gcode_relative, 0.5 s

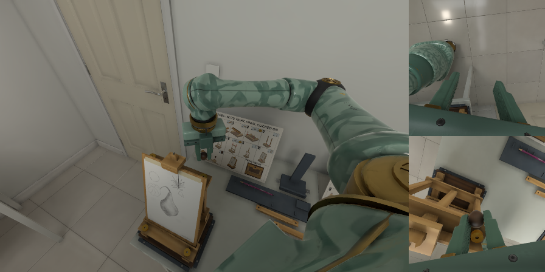R 373 -238 384, 0 0 -100, -41 -91 0, 22. L 354 401 368, -1 0 -100, 98 18 -1, 54. Base. Head -35 42. Camera 97 -48 767, 61 -43 -67, -57 -82 0

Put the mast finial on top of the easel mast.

T1 G91 G1 X14.6 Y62.8 Z57.6 A-0.2 B-0.1 C33.7 S0.0
